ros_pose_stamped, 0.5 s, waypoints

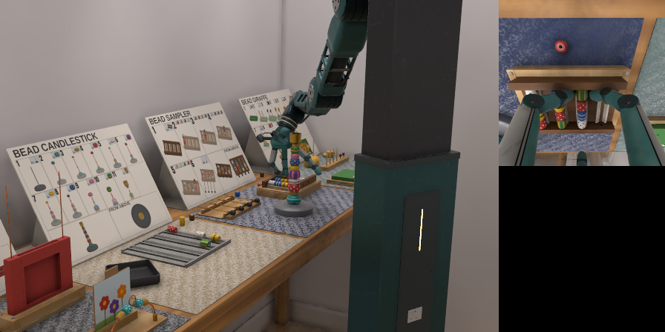R 520 -112 50, -6 -4 -100, -2 -100 4, 91, tips 0 -24 152, 20 12 152, -100 58 134. Base. Camera -1174 1095 560, 83 -52 -23, -53 -85 1
pose: {position: {x: 0.5201, y: -0.1122, z: 0.0499}, orientation: {x: 0.999, y: -0.010, z: -0.028, w: 0.020}}
gripper: {position: 0.0915}
thumb: {thumb_x: 0.0000, thumb_y: -0.0238, thumb_z: 0.1523}
index: {index_x: 0.0201, index_y: 0.0116, index_z: 0.1520}
middle: {middle_x: -0.0997, middle_y: 0.0575, middle_z: 0.1337}
base: {forward: 0.0000, left: 0.0000, turn_left: 0.000}

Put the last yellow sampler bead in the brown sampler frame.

pose: {position: {x: 0.5223, y: -0.0958, z: 0.0813}, orientation: {x: 0.999, y: -0.010, z: -0.028, w: 0.019}}
gripper: {position: 0.0904}
thumb: {thumb_x: 0.0000, thumb_y: -0.0234, thumb_z: 0.1522}
index: {index_x: 0.0193, index_y: 0.0117, index_z: 0.1525}
middle: {middle_x: -0.0998, middle_y: 0.0578, middle_z: 0.1335}
base: {forward: 0.0002, left: 0.0000, turn_left: 0.000}
